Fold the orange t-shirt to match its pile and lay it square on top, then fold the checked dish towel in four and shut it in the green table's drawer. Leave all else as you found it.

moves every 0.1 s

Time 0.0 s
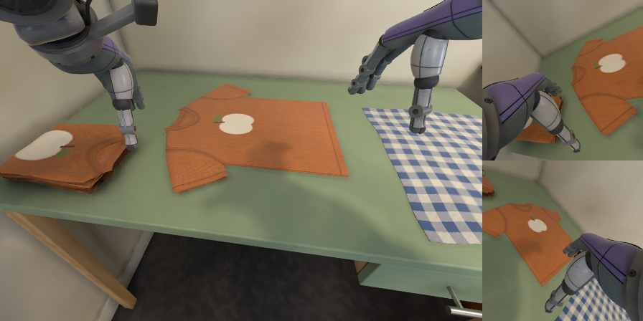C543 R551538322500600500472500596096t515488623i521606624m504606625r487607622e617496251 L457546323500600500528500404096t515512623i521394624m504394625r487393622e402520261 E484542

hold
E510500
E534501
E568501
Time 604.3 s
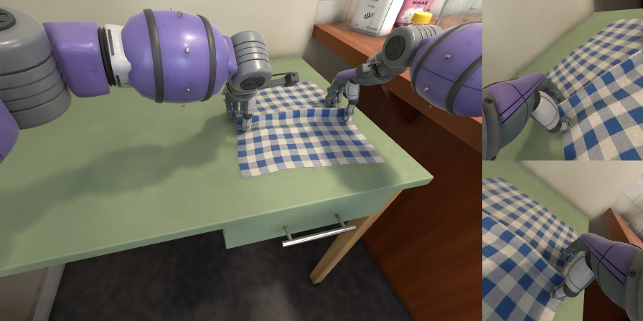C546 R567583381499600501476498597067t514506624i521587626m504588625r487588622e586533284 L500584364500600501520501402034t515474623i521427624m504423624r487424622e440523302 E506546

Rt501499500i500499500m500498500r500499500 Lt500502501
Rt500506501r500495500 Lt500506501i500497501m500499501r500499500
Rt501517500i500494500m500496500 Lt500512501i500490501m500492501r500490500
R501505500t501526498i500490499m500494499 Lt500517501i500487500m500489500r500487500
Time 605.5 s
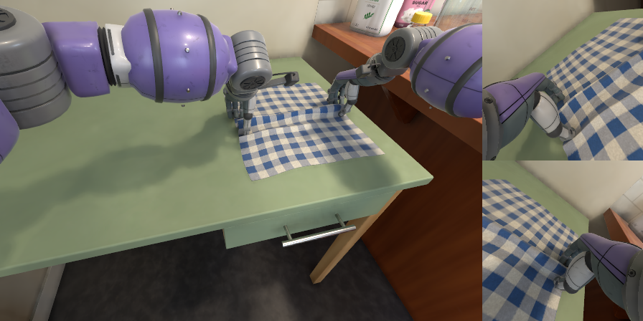C546 R567584381499600502476498597034t515526623i521575625m504576625r488574622e586533284 L501583364500600501520501402060t515490624i521417625m504415625r487418622e440523302 E506546

Rt500483501i500509500m500508500r500510500 Lt501478498i500510500m500506500r500503500
Rt500485500m499506500 Lt501488498i500507499m500506499r500506500
Rt500487500m500502500 Lt500497500i500505499m500506500r500508500
Rt500489500 Lt500502501m500505500r500508500
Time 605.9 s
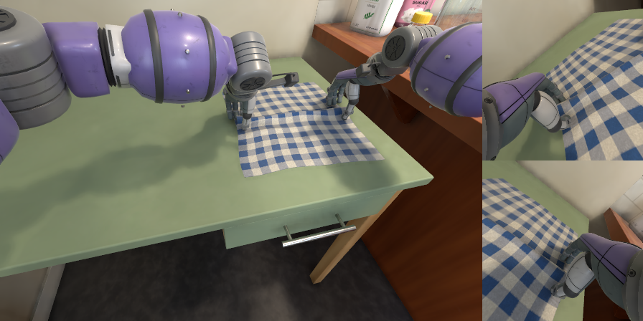C546 R567583381499600502476498597058t515511624i521584625m504584625r488584622e586533284 L500584365500600502520502402031t516471622i521426625m504422624r487424622e440523302 E506546

Rt500498500i500498500m500498500r500498500 Lt500503501i500501500
Rt501508500i500497500m500499500r500495500 L500504500t500507502i500498501m500500501r500499500
Rt501517500i500493500m500497500 Lt499513502i500494501m500496501r500493500
Rt502525497i500490499m500495499 Lt499516502i500492501m500494501r500490500
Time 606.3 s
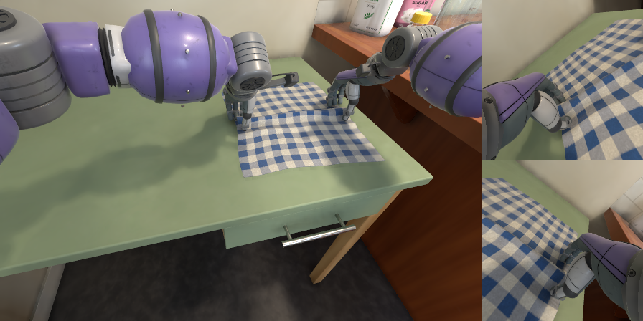C546 R567583381499600501476499597054t515512624i521580625m504583625r488580622e586533284 L500583365500600502520502402034t515473623i521425625m504424625r487425622e440523302 E506546

Rm500494499r500497500 L500504500t500516501i500493500m500494500
Rt501511499i500495500m500494500r500494500 Lt500515501m500496500
Rt499501501r500493500 Lt501513500m500497500
Rt499497502m500496501r500494500 Lt501511500m500499500
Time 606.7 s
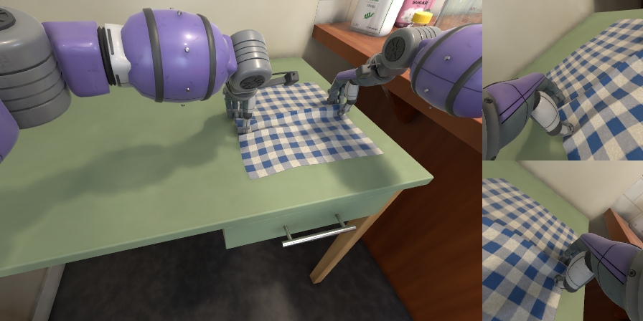C546 R567584381499600502476498597028t516531622i521572625m504576625r488574622e586533284 L500583365500600502520502402054t514487624i521418625m504418625r487418622e440523302 E506546

Rt499496501r500496500 Lt501503500i500502500m500503500r500502500
R501505499t499493501i500502500m500499500r500500499 Lt501492500i500503500m500502500r500505500
Rt499488501i500505500m500503500r500506500 Lt501483499i500507500m500503500
Rt499485501i500507500m500505500r500509500 L500503500t502475497i500511499m500505499
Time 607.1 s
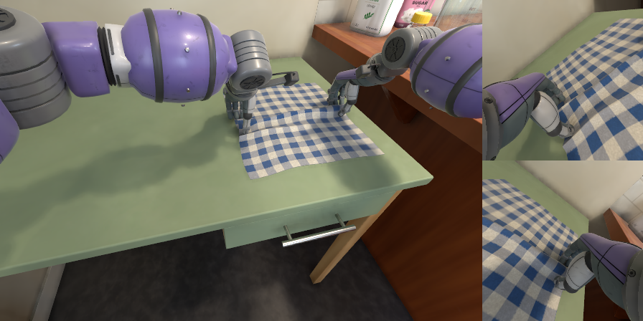C546 R567584381499600502476498597032t515527623i521574625m504575625r488573621e586533284 L500583364500600501520501402049t514484624i521422625m504420625r487422622e440523302 E506546

Rt500486501i500506500 Lm500506499r500503500
Rt500487501m500503500 L500504501t501491498i500506499m500506499r500506500
Rt500488502m500502501 Lt500500501r500507500
Rt500489501m500502501 Lt499504502m500503501r500506500
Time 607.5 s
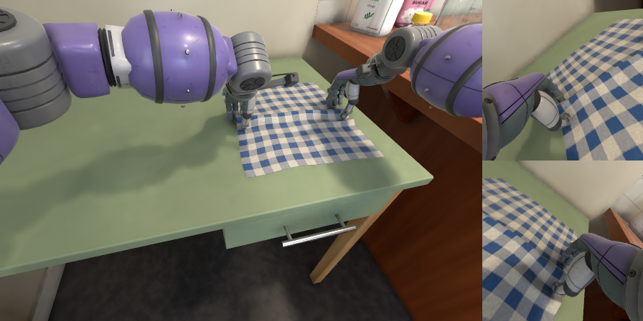C546 R567583381499600502476498597048t515516624i521579625m504580625r488580622e586533284 L500584365500600502521502402024t516467622i521430624m504427624r487428622e440523302 E506546

Rt500491501m500500501 Lt499505502i500500501m500501501
R501505500m500499500 L500504499i500500501m500501501r500503500
Rt501500501i500498501m500497500r500498500
Rt501509499i500496500m500497499r500495500 Lt500507501i500498500m500500501r500499500
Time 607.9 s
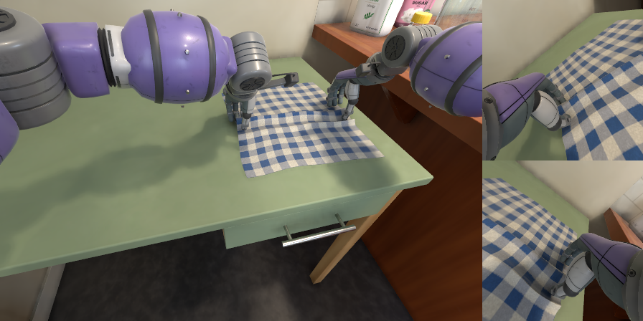C546 R567583381499600502476498597053t515511625i521579625m504579626r488579622e586533284 L500584365500600502520502402025t516469623i521431625m504428625r487433622e440523302 E506546

Rt501519498i500491499m500496499 Lt499511501i500495500m500497500r500493500
Rt502526495i500488498m500494498r500496500 Lt500514501i500493500m500495500r500490500
Rt501519497m500494499r500496500 L500504500t500513501i500494500
Rt501507499m500494500r500494500 Lt500513501m500496500
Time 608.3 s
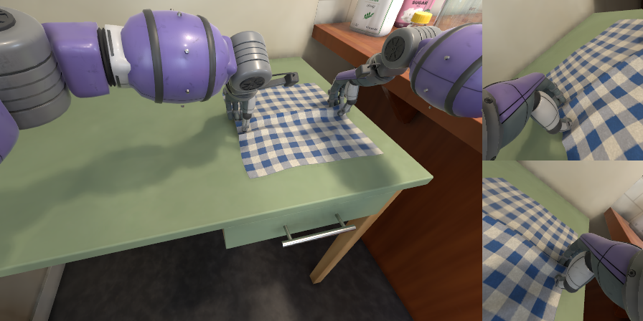C546 R567584381499600502476498597021t516534621i521567624m504573624r488573622e586533284 L500583365500600502520502402038t515477623i521424625m504424625r487424622e440523302 E506546

Rt500497502i500499501r500493500 Lt500511501
R501504499t499495502m500497501r500494500 Lt500510501
Rt499495502m500498501r500495500 Lt500509501
R501505499m500498500r500496500 Lm500501500
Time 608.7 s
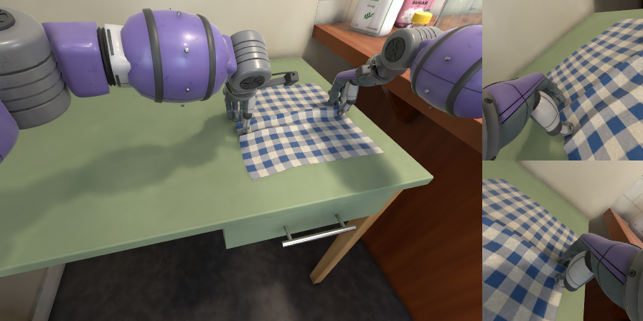C546 R567584381499600502476498597019t516533622i521566625m504569624r488566622e587533284 L500583365500600502521502402047t515484624i521423625m504422625r487423622e440523302 E506546

R501506500t499495501m500498500 Lt500501501i500502501m500502501r500502500
Rt499493501i500502500m500500501r500502500 Lt500495500i500502500m500501500r500504500
Rt499489502i500506501m500504501r500508500 L500504500t501485498i500507499m500503499
R501505499t499487502i500509501m500507501r500510500 Lt502476496i500511498m500506499r500504500
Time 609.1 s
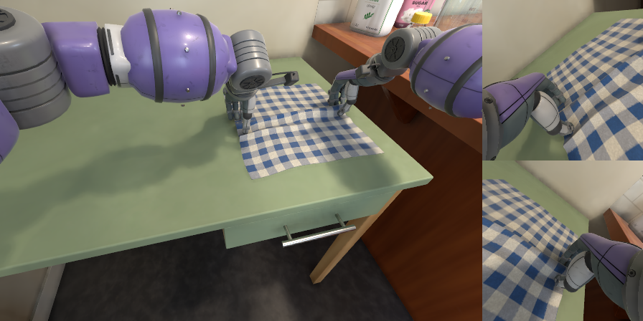C546 R567584381499600502476498597023t515530623i521568625m504568625r488567622e586533284 L500583364500600501520501402042t515481624i521426625m504424625r487426622e440523302 E506546

Rt500487502m500507501r500509500 Lt502479496i500510498m500506499r500503500
Rt500487501i500505500m500506500 Lt501491498i500506499m500505499r500505500
Rt500488501i500502500m500504500 Lt499501500i500502500m500504500r500506500
Rt500489501 L500503500t499505502i500500501m500502501r500505500
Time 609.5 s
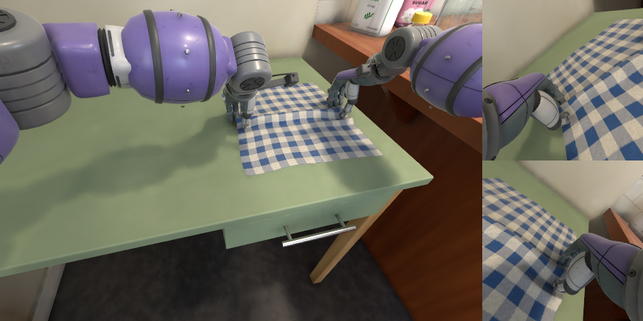C546 R567583381499600502476498597039t515521624i521576626m504576625r488576622e586533284 L500584365500600502520502402017t516464621i521434624m504431624r487432622e440523302 E506546

Rt500490501 Lt499506502r500504500
Rm500499500 L501504500i500499501
R502505500 Lt500504501r500502500
Rt501494500
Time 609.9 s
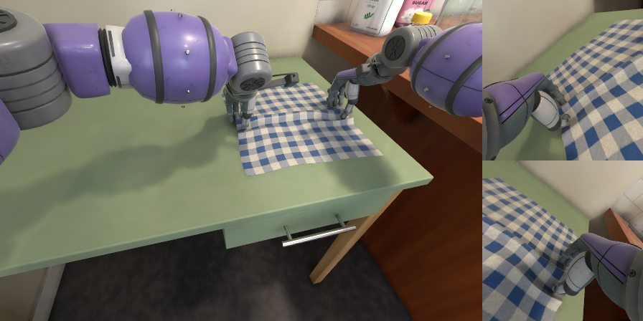C546 R567583381499600502476498597044t515516624i521576626m504576625r488576622e586533284 L500584365500600502520502402020t515468623i521435624m504431624r487436622e440523302 E506546

Rm500499500 Lt500504502
Rt500503500i500497500r500496500 Lt500505502i500498501
Rt501510499i500495499m500498499r500495500 Lr500501500
Rt501516498i500492498m500497499 Lt500505501
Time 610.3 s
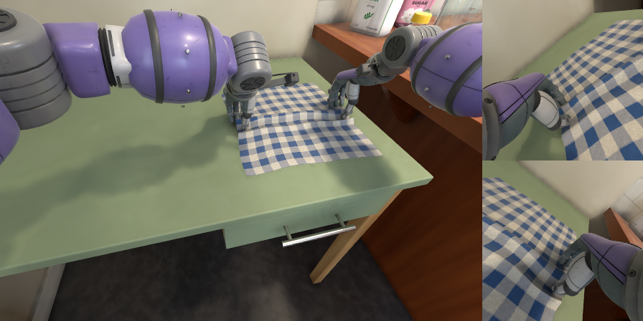C546 R567583381499600501476499597039t515519624i521572625m504575625r488572622e586533284 L500583365500600502521502402021t515469623i521434625m504431625r488437622e440523302 E506546

Rt502524495i500489498m500494499r500497500 L500505500t500506501r500499500
Rt502523494i500488497m500493499r500497500 L500504500t500508501i500496500m500498501r500494500
Rt501514496i500492498m500493499r500496500 Lt500509501i500495500m500497500r500491500
Rt499501501i500497500m500496500r500495500 Lt500509501i500495500m500497500
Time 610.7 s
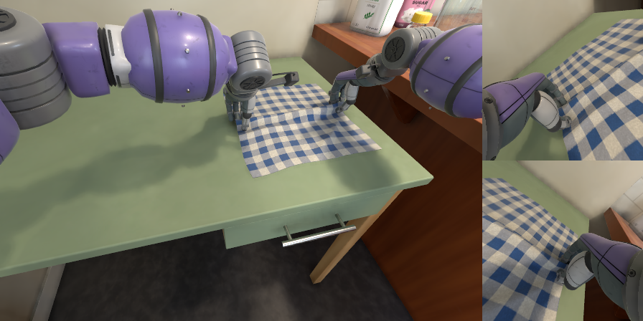C546 R567584381499600502476498597006t517542619i521560622m504567623r488567622e586533284 L500583365500600502520502402028t515472623i521430625m504430625r487430622e440523302 E506546

R500503499t499494503i500501501m500498501r500495500 Lt500509501i501496500m500497500
R500504499t499492503i500501501r500495500 L500503499t500508501i500498500
Rt499494502i500502501r500496500 Lt500508501
Rt499494502m500500501 Lt500508501i500501500
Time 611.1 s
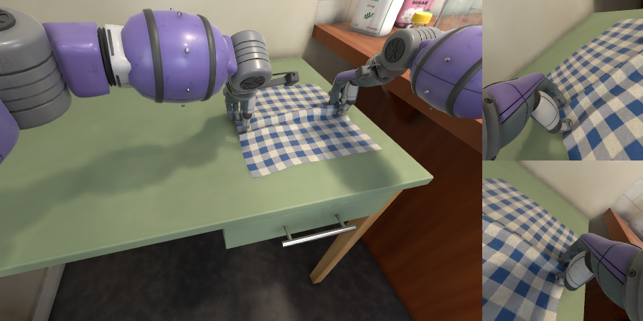C546 R567584381499600502476498597012t516536622i521561624m504565624r488562622e587534284 L500583365500600502520502402035t515477624i521427625m504428625r487428622e440523302 E506546

R501505500t499494502i500502501 L500504500m500501500
Rt499494502i500502501r500499500 Lt500499500m500500501r500504500
Rt499494502m500501501 Lt501492499i500502500m500501500
R501505499 L500503500t501488498i500504499m500502499
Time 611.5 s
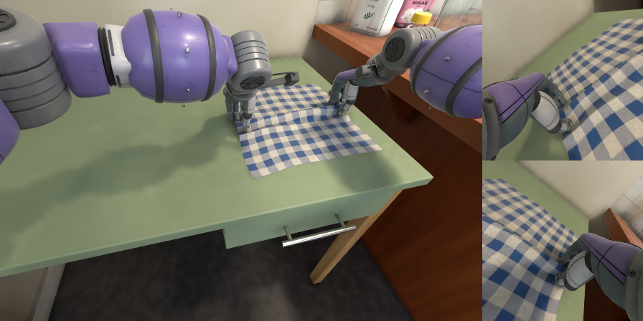C546 R567584381499600502476498597014t516534623i521563624m504565624r488560622e586534284 L501583364500600502520502402031t515475624i521429625m504428625r487431622e440523302 E506546

Ri500501501r500499500 Li500504499m500503499
Rt500494502 L500503501t501492498i500504499m500503499r500502500
R501505499i500502501r500502500 L500503500t501487496i500508498m500505499
Rt500493502i500504501m500502501r500506500 L500503500t501485495i500509498m500506499r500502500
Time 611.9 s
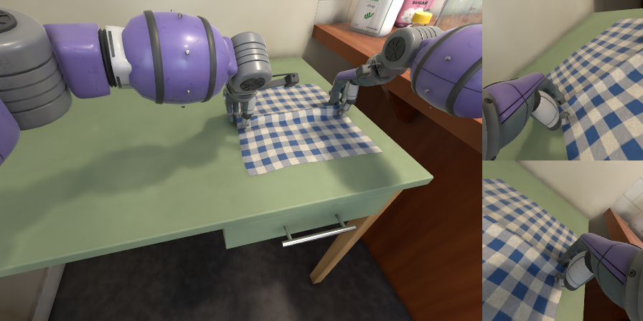C546 R567583381499600502476498597016t515533623i521563625m504565625r488561622e586533284 L500584364500600502520502402011t516461620i521436623m504433623r488433622e440523302 E506546

R501505500t500492501i500505500m500503500r500508500 Lt501490497r500502500
R501504500i500505500m500503500r500506500 Lt500499501i500503501m500502501r500503500
Rt499491501i500504500 L500503500t499504503i500500501m500500501r500503500
Rt499492501i500502500m500502501 Lt499505503m500500501r500503500
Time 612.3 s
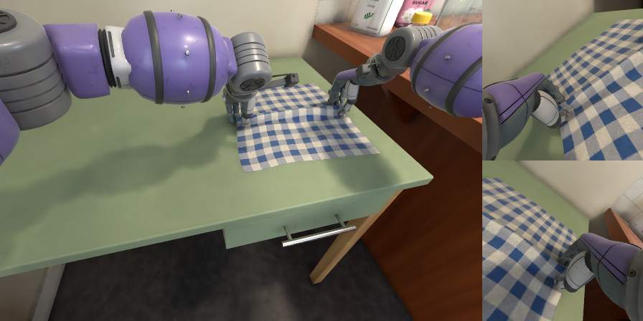C546 R567583381499600502476498597025t515528623i521569625m504568625r488568622e586533284 L500584365500600502520502402007t516460621i521439624m504436624r488437622e440523302 E506546

Rt499492501m500501500 L500504500t499505502i500499501m500500501r500503500
Rt500498501i500497500m500498500r500497500 Lr500503500
R501505500t500502500i500498500m500499500r500496500 Lt499505501i500498501r500501500
Rt501513497i500493498m500497499 Lt499507502i500497501m500499501r500497500
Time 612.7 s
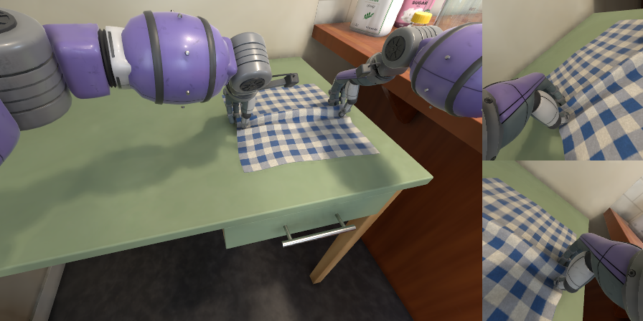C546 R567583381499600502476498597024t515528624i521567625m504567625r488565622e586533284 L500584365500600502520502402011t515463622i521439624m504437624r488439622e440523302 E506546

R501505500t502522493i500489496m500494498r500497500 L500504500t499508502i500496501r500495500
Rt502522493i500489497m500494498 Lt500504502i500499501m500501501r500499500
Ri500492498m500495499r500498500 L500504500t500500501m500499500r500504500
Rm500496500r500498500 L500503499t501490497i500505498m500502499
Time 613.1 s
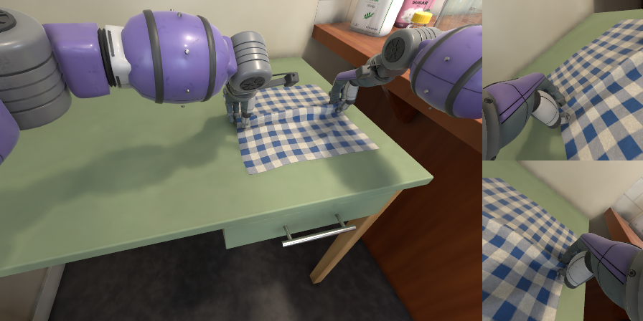C546 R567584381499600502476498597001t516544620i521559623m504562623r488563622e586534284 L500583365500600502520502402012t515464623i521438625m504437624r488439622e440523302 E506546

R501503500t501509497i499492498m500496500r500497500 Lt502481493i500511496m500505498r500504500
R501504500t501510496m500496499r500497500 Lt502484494i500509497
Rt501511496i499491498r500497500 L500503500t501491496i499507498
Rt501509497i500492498m500496500 Lt501492497i499506499m500502500
Rt501507498i500493498r500498500 Lt501494498i499505499
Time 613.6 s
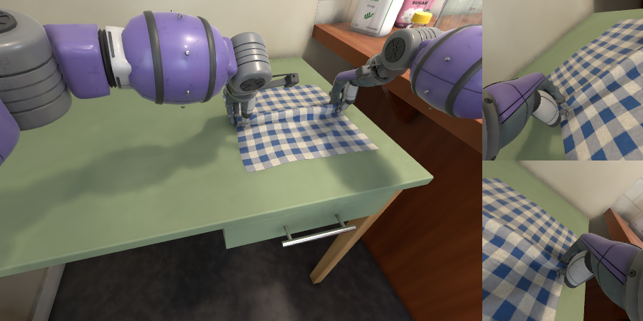C546 R567584381499600502476498597001t516543621i521559624m504560624r488559622e586534284 L501584365500600502520502402003t516458622i521441624m504440624r488442622e440523302 E506546

Rt501510496i500492497m500496499r500498500 Lt501492498i500506499r500501500
Rt501513495i499490497m500495499 Lt502485494i500510497m500505499
Rt501514494i499489496 Lt502483493i500511497r500502500
Li499512496m500506498
Rt502515494i500488496m501495498r500499500 Lt502483492
Lt502482492i499512496r500501500
Rr500499500
Ri499487495m500494498r500498500 Lm501506498
R500504500t501515493
Li499513496r500501500
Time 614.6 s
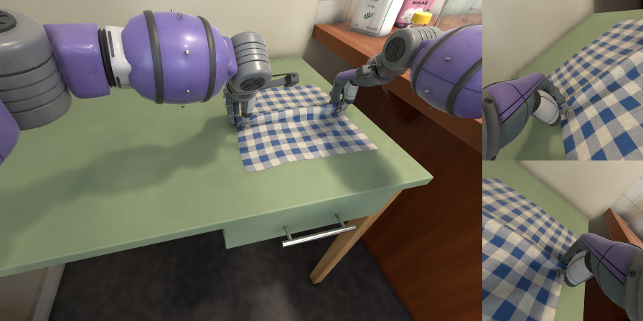C546 R567584381499600502476498597000t516544621i520559624m504558624r488555622e586534284 L501584365500600502520502402002t516458622i521441625m504441625r488444622e440523302 E506546

hold
Lt502481492
Li500513495m500507498
R501504500 L499503500
R501501500 L499500500t502480491m500507497r500501500
R501497500 L500497500i499514495
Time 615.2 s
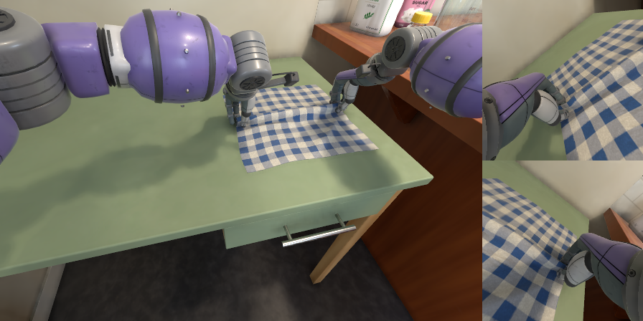C546 R567584381499600502476498597000t516544621i520559625m504558624r488554622e586533284 L500583364500600502520502402002t516458623i521442625m504441625r488445622e440523302 E506546

R501490500 L500491500
R500484500t502516493 L500484500
R500480500500500499500 L499479500
R500478500 L500478500
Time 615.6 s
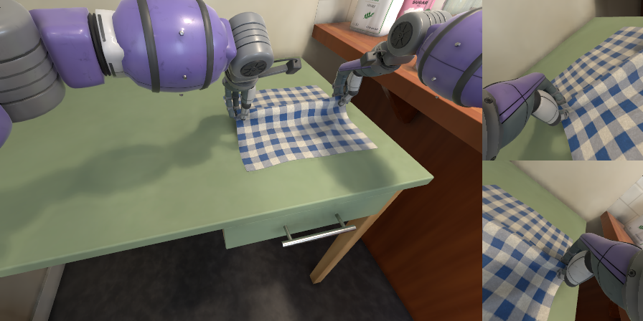C546 R567577381500600502476498597000t516544621i520559625m504558625r488554622e587531284 L500577364500600502520502402002t516458623i521442625m504442625r488446622e440521302 E506546

R499477500 L500478500499500500500
R499477500499500500500i500486495 L499478500
R499478499 L499478499e500486498
R498478498 L498478499
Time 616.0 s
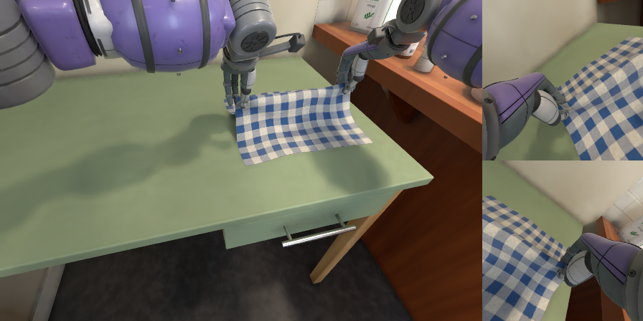C546 R567569380500600501476499597000t516544621i520559625m504558625r488554622e586526284 L500569364500600501520501402002t516458623i521442625m504442625r488446622e439516301 E506546

R498477497m500494498 L498477498499500500500
R498478497 L497478497
R497478497499500500500 L497478496
R496479496i500486495m500494497r500499500 L497478496
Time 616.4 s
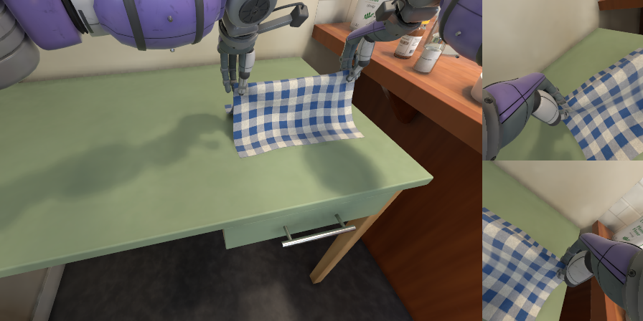C546 R565559379500600500476500597000t516544622i520559625m504558625r488554622e586522284 L499559363500600500520500402002t516458623i521442625m504442625r488446622e438512300 E506546

R496479496t502517493 L497479496499500500500
R496479495499500500500 L496480495
R496479494e500486498 L495480494
R494480493i499485494m501493497 L494480493499500500500
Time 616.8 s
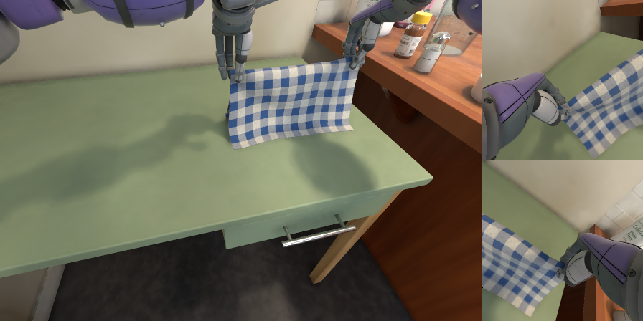C546 R564550377500600499476501597000t516544622i521559625m504558625r488553622e585518283 L497550361500600499521499402002t516458623i521442625m504442625r488446622e437508299 E506546

R494480491499500499500 L494480491e494488495
R493481490t502517492r500499500 L493480490499500500500e492488494
R492481488499500500500 L492480488498500500500e491487493
R492482487499500500500 L491482487
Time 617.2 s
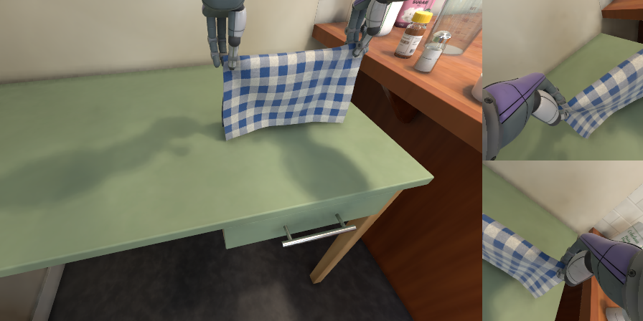C546 R561542372501600498476502597000t516544622i520559625m504557625r488553622e587513281 L494542356500600497521497402002t516458623i521442625m504442625r488446622e434503296 E506546

R492484486498500500500 L492484486
R492485486 L492486486499500500500
R492488485498500500500 L492487485498500500500
R493490484 L493490484
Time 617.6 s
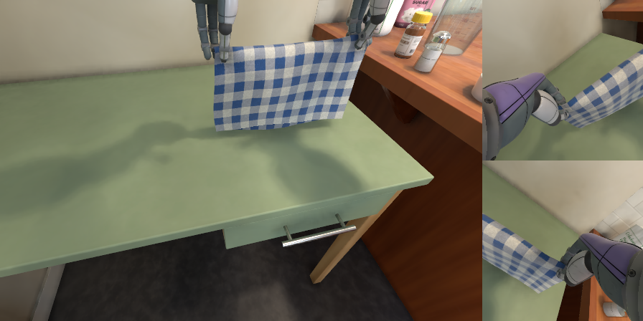C546 R557536366501600496476504597000t516544622i520559625m504557625r488553622e589510279 L491536350500600496520496402002t516458623i521442625m504442625r488446622e429500294 E506546

R493491483 L493491483
R493492481499500500500e510493491 L493492481499500500500
R494493479498500500500e510492490 L493492480498500499500
R494493479 L494494479
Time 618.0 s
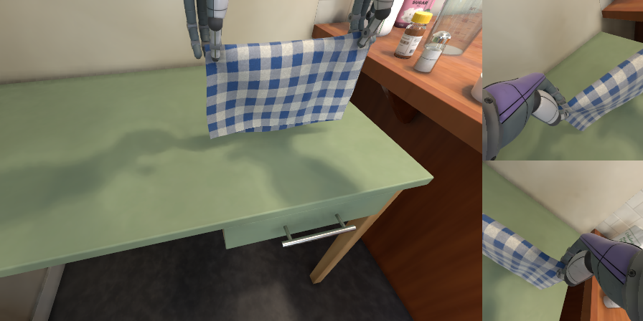C546 R555533359501600495476505597000t516544622i520559625m504557625r488553622e593508276 L489533343501600495520495402002t516458623i521442625m504442625r488446622e425498291 E506546

R495494478498500500500 L494495478498500500500
R495495478 L496496478
R496497479 L497497479498499500500
R498499479498500499500 L498498479e493495494
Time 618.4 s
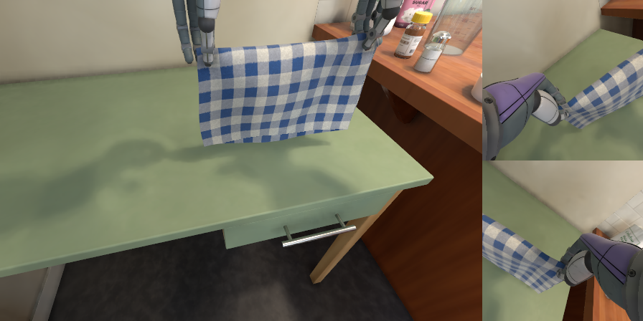C546 R553531349502600493476507597000t516544622i520559625m504557625r488553622e598507271 L487531333501600493521493403002t516458623i521442625m504442625r488446622e421497289 E506546

R499500479 L498499479498500500500
R498500479 L498500479
R499500478498500500500 L499500478498500500500
R500500478e510497488 L500500478498500500500
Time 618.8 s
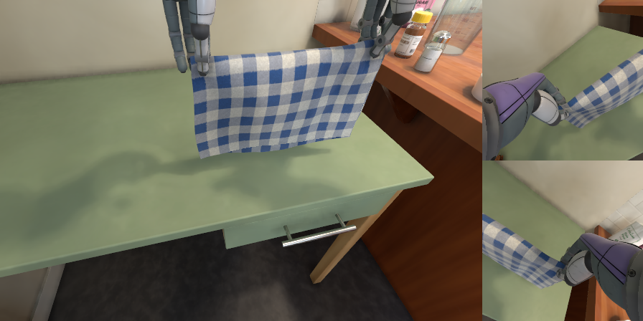C546 R553531340503600491476509597000t516544622i520559625m504557625r488553622e602507267 L486531323501600491521491403002t516458623i521442625m504442625r488446622e418496287 E506546

R501500480 L501500480
R501500482499500500500 L501500482499500500500
R501500485 L501500485498500500500
R501500490499500500500 L501500490
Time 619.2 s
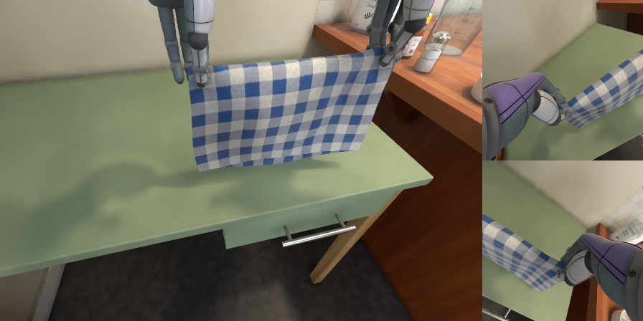C546 R553531333503599490477510597000t516544622i520559625m504557625r488553622e606507263 L486531317501599490521489403002t516458623i521442625m504442625r488446622e417495286 E506546

R501500495 L501500495
L500500498
R500500500499500500500
hold
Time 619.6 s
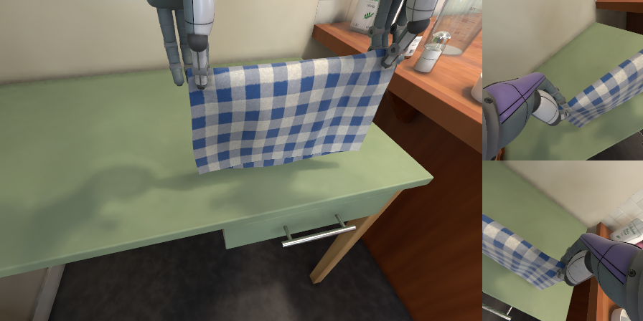C546 R553531332503599489476511597000t516544622i520559625m504557625r488553622e606507262 L487531316501599489521489403002t516458623i521442625m504442625r488446622e417495286 E506546

hold
hold
hold
hold
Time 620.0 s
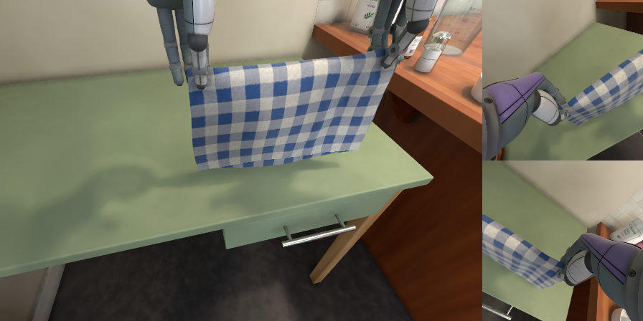C546 R553531332503599489476511597000t516544622i520559625m504557625r488553622e606507262 L487531316501599489521489403002t516458623i521442625m504442625r488446622e417495286 E506546

hold
hold
hold
hold
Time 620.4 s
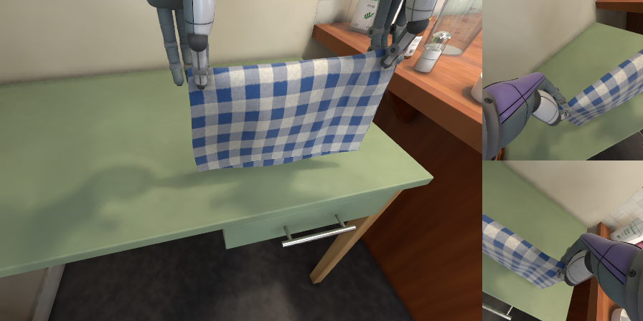C546 R553532332503599489476511597000t516544622i520559625m504557625r488553622e606507262 L487531316501599489521489403002t516458623i521442625m504442625r488446622e417495286 E506546

hold
hold
hold
hold
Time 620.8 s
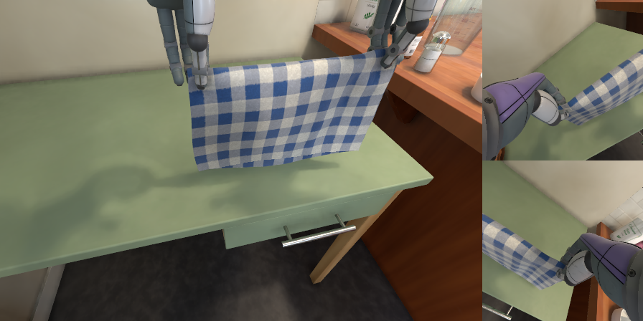C546 R553532332503599489476511597000t516544622i520559625m504557625r488553622e606507262 L487531316501599489521489403002t516458623i521442625m504442625r488446622e417495286 E506546

hold
hold
hold
R500503499 L500503499501500499500
R499506499501500500500 L501507499
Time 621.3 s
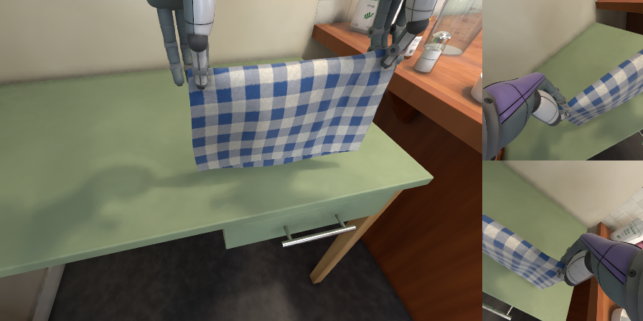C546 R553532332503599489476511597000t516544622i520559625m504557625r488553622e606507262 L487532316502599489521489403002t516458623i521442625m504442625r488446622e417495286 E506546

R499510499 L501511499
R499513500 L500514500500501500500
R499516502 L499516502
R498516506 L498516506e497506501
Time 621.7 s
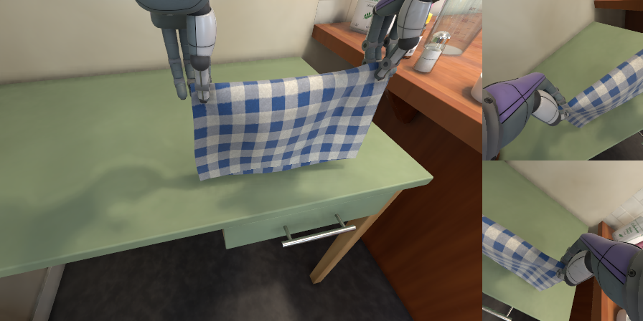C546 R553536332503599490476510597000t516544622i520559625m504557625r488553622e607509262 L487536316502599490520490403002t516458623i521442625m504442625r488446622e416498287 E506546

R497515510 L497515510
R497515514 L496514514
R497514515 L497514514
R497514514 L497515514
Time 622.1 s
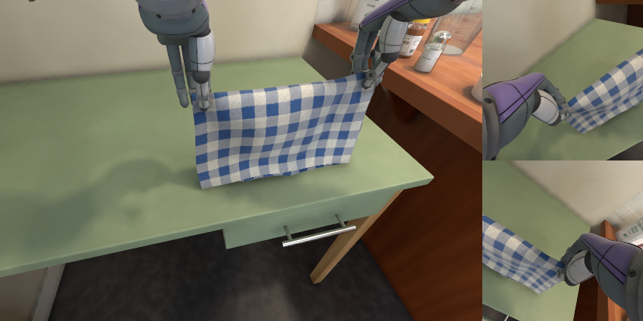C546 R552542336503599490476511597000t516544622i520559625m504557625r488553622e606512265 L486542320502599490520489403002t516458623i521442625m504442625r488446622e415501288 E506546

R497514513e495503507 L497514513
R497514513e495501506 L497514514
R497514513 L497513514
R496513514 L496514514
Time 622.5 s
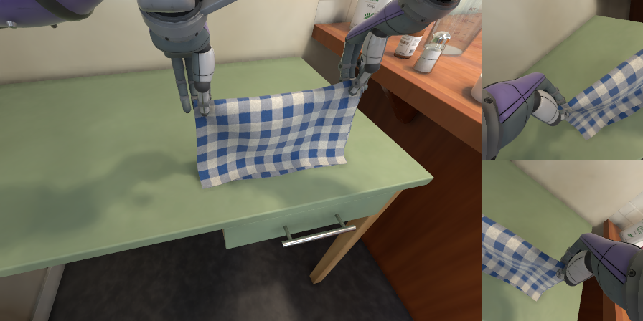C546 R550549342503599490476511597000t516544622i520559625m504557625r488553622e603513268 L484549326502599489520489403002t516458623i521442625m504442625r488446622e414504289 E506546

R497513514499500500500 L496513514500500499500
R496513514 L496514514
R497513514 L497513514499500500500
R497513514 L497513513
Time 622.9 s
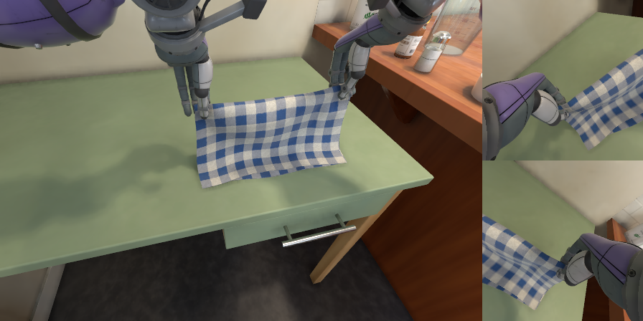C546 R549554347503599488476512596000t516544622i520559625m504557625r488553622e600515272 L483554331503599489520489403002t516458623i521442625m504442625r488446622e414508290 E506546

R497514514 L497513513
R496513513500500499500 L496513513
R497513514 L496514514
R497514514 L497513514500500499500e500504501
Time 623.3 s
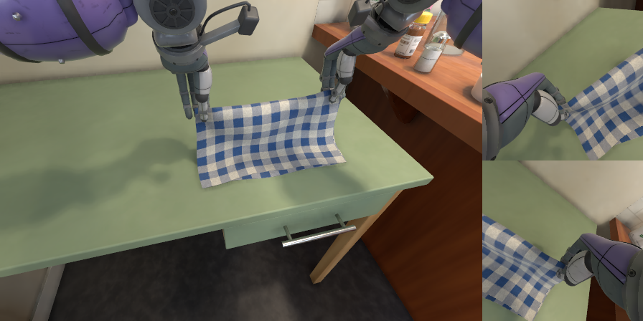C546 R547560354504599488476512596000t516544622i520559625m504557625r488553622e596518276 L481560338503599488520488403002t516458623i521442625m504442625r488446622e414512291 E506546

R497514514499500500500 L497514514
R497514513 L497513513499500500500
R497514513 L497514513
R497514514 L497514514
